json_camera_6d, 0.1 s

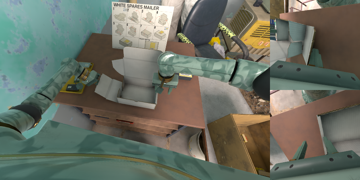R 150 6 605, 10 53 84, -97 -12 20, 56. L -185 -17 689, 68 49 55, -71 23 67, 0. Base. Head 13 59. Camera 613, 0 -51 -86
{"right": {"position": [0.150, 0.006, 0.605], "rotation": [-0.206, 0.837, -0.506, -0.973, -0.121, 0.197], "gripper": 0.056}, "left": {"position": [-0.185, -0.017, 0.689], "rotation": [-0.200, 0.839, -0.507, -0.708, 0.234, 0.666], "gripper": 0.000}, "base": [0.000, 0.000, 0.000], "head": [0.235, 1.032]}

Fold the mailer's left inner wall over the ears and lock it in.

{"right": {"position": [0.150, 0.011, 0.612], "rotation": [-0.207, 0.835, -0.510, -0.971, -0.112, 0.210], "gripper": 0.056}, "left": {"position": [-0.175, -0.028, 0.668], "rotation": [-0.199, 0.839, -0.506, -0.706, 0.236, 0.668], "gripper": 0.000}, "base": [0.000, 0.000, 0.000], "head": [0.234, 1.032]}
